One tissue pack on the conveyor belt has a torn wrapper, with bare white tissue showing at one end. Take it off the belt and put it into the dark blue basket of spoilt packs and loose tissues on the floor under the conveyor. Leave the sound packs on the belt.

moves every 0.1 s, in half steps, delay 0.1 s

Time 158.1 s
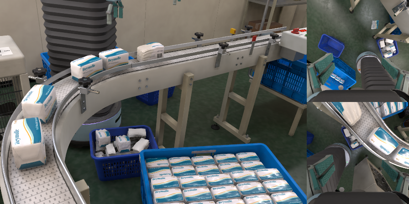C530 R461585577500600500482500402120e424481572 L541585713500600500482500402120e483539724

hold
R501500498503496492500
R505500496510490480500
R508500496513488472500
R508500496511486468500
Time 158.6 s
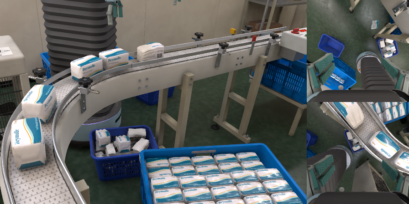C530 R462585577510599505487506401120e417484568 L542586713500600500482500402120e483539724

R511500495508486469500
R516500495507486470500
R522502497503488475500
R528504499501486476500e452596494
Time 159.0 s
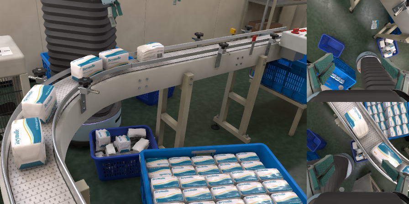C530 R465585576531594514500514401120e396502559 L541585712500600500482500402120e483539724

R531506498497486480500e456648510
R538508506496486485500
R546510512494484491500
R553510512492482497500
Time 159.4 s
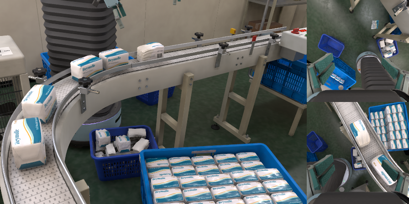C530 R472586576541590517513512402120e388531561 L541585713500600500482500402120e483539724

R563512512489480502500
R568516513487480508500
R571520515486478512500
R571526515484478515500
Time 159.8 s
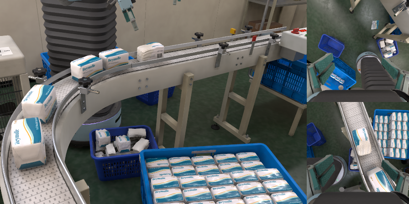C530 R488590578534592518532506405120e415561578 L542585713500600500482500402120e483539723

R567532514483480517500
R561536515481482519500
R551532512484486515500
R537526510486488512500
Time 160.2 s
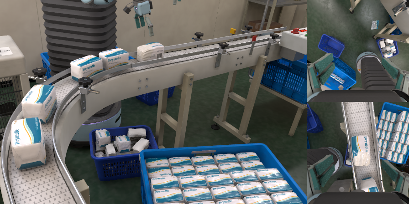C530 R501597581520597514544503410120e433562591 L542585713500600500482500402120e483539723

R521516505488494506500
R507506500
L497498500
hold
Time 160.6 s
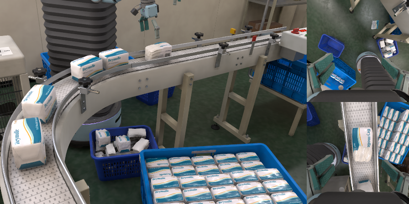C530 R505599582516598509548500412120e442560597 L541585713500600500482500402120e483539724

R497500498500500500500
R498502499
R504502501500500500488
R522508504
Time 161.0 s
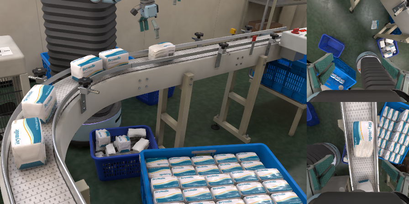C530 R505600582516598509548500412120e442560597 L541585713500600500482500402120e483540724

R541516508501498496500
R558526513503498492500
R562536513503498490500
R546550512501498488500
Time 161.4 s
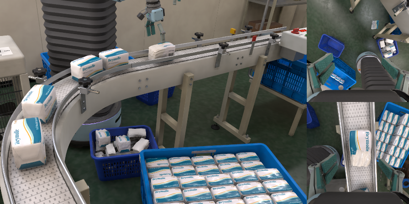C530 R515605584518598511549501413108e448555600 L541585713500600500482500402120e483540724

R524558505500500490500
R509552502
R503538500
R501520498
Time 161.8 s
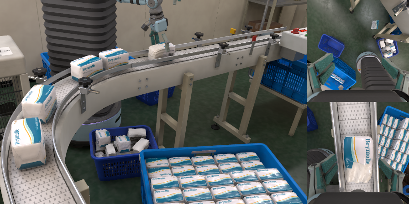C530 R519617585522597512550499413108e452551602 L541585713500600500482500402120e483540724

hold
hold
hold
R500500500500500500460
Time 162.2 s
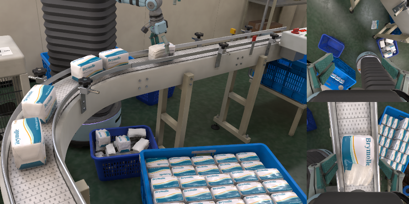C530 R519618585523597511550499413108e452551602 L541585713500600500482500402120e483540724

R500500500500500500460
R500500500500500500460
R500500500500500500467
hold
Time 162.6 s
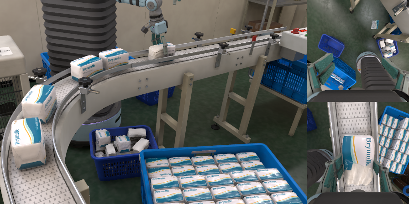C530 R519618585523597512550499413058e453550602 L541585713500600500482500402120e483540724

R500498500500500500497
hold
R500500500500500500490
R500500500500500500490
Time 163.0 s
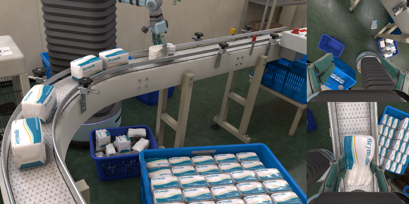C530 R519617585523597512550499413055e453550602 L541585713500600500482500402120e483540724

R500500500500500500507
hold
hold
R500500500498500499497
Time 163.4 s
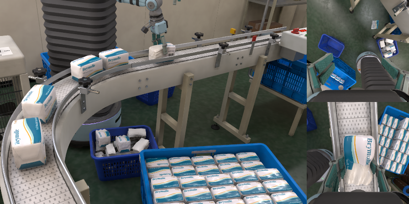C530 R519618585522597512550499413058e453550602 L541585713500600500482500402120e483540724

hold
R499500502500500500500
hold
hold
hold
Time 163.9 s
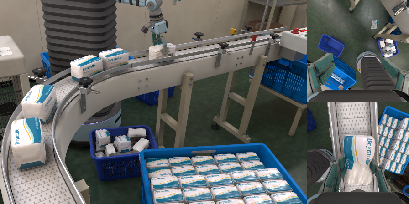C530 R519618585523597511550498413057e452551602 L541585713500600500482500402120e483540724

R500478500
R500454500
R497432500
R493418502
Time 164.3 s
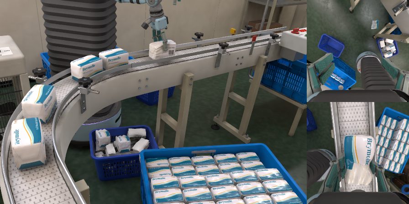C530 R520611585523597511550498413057e451552602 L541585713500600500482500402120e483539724

R473426517
R448438534
R430468545502500497500
R419492552503500492500
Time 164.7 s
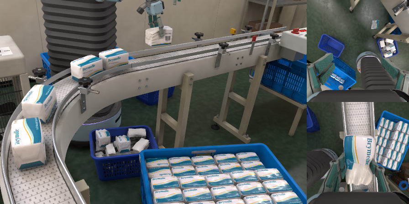C530 R512596590525596510549496413057e445559601 L541585713500600500482500402120e483539724

R415504554503504490500
R411508557505506489500
R414516553506508492500
R416528547507508498500
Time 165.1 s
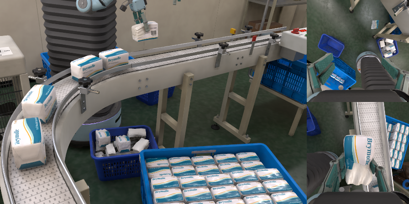C530 R494596602535593509545491411057e426574602 L541585713500600500482500402120e483539724

R417546538508510506500
R421562526507510515500
R428572517504512518500
R437578511503512517500
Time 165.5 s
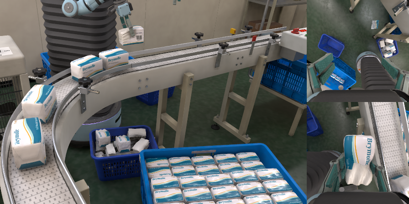C530 R476607609532594509537496407057e407581605 L541585713500600500482500402120e483539724

R446586505501512513500
R455588504501512508500
R463594503500512503500
R472596501500510500500
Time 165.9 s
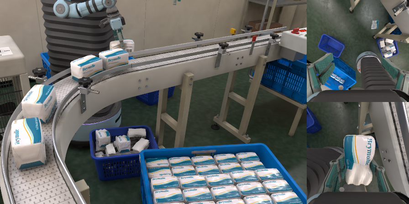C530 R466627611525597507528500404057e394584611 L541585713500600500482500402120e483539724

R483596503500506500500
R493594500
R496586499498502499500
R497572500
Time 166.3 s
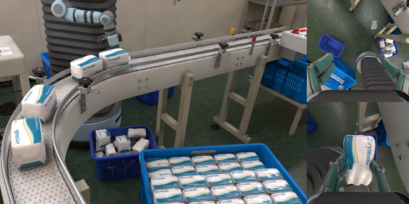C530 R463649611525597507524501403057e389585617 L541585713500600500482500402120e483540724

R500554500
R500538500
R500518500
hold
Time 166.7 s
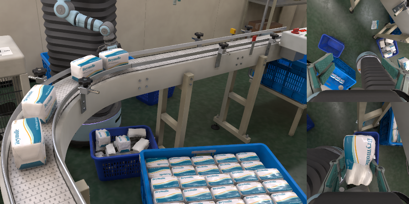C530 R462660611525597506524500403057e392586620 L541585713500600500482500402120e483540724

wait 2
R500500500
L500500500
R500504500 L500504500
R500510500e503510500 L500510500e500510500
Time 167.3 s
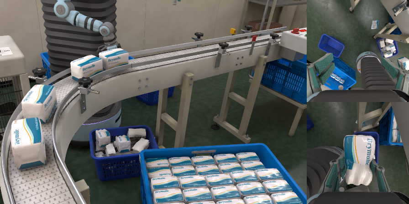C530 R462660611525597506524500403057e392586620 L541585713500600500482500402120e483539724

R500518500e500520500 L500520500e500520500
R500526500e500530500 L500528500e500530500
R500532500e500536500 L500532500e500536500
R500540500e500540500 L500540500e500542500
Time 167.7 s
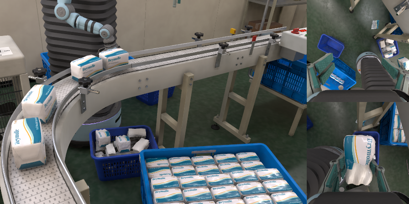C530 R462664611525597506524500403057e392590620 L541590713500600500482500402120e483543724

R500546500e502542501 L500546500e500544500
R500552500e504542501 L500552500e500546500
R500544500e502542501 L500546500e500544500
R500540500e500542500 L500542500e500544500
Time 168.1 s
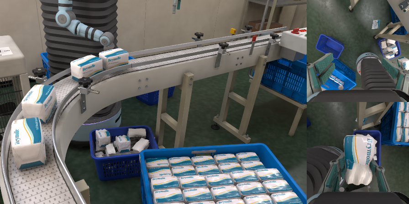C530 R462675611525597506524500403057e393599620 L541600713500600500482500402120e483552724

R500538500e500542500 L500540500e500542500
R500540500e500542500 L499540502e500542500
R500540500e500542500 L499540502e500542500
R500538500e498540499 L500538500e500540500
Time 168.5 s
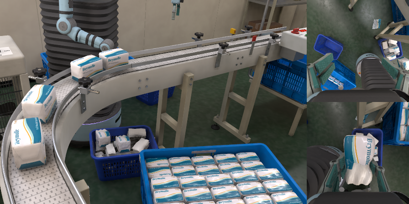C530 R463684611525597506524500403057e393608620 L541609713500600500482500402120e483562724

R500540500e500540500 L500540500e500540500
R500538500e500540500 L500540500e500540500
R500540500e500540500 L500542500e500542500
R500540500e500540500 L500540500e500542500
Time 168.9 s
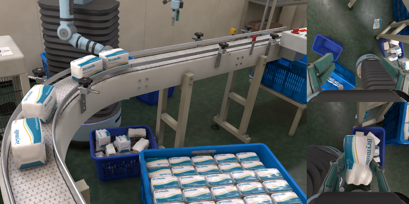C530 R463693611525597506524500403057e393617620 L541618713500600500482500402120e483571724

R500538500e498542499 L498538499e500542500
R500538500e498540499 L500540500e500542500
R498540499e500542500 L500542500e500542500
R500542500e500542500 L500542500e500542500
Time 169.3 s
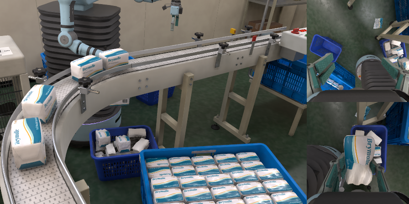C530 R463702611525597506524500403057e393626620 L541627713500600500482500402120e483580724

R500544500e500542500 L500542500e500544500
R499544502e500542500 L499544502e500544500
R499540502e500542500 L499540502e500542500
R500538500e500540500 L500538500e500540500
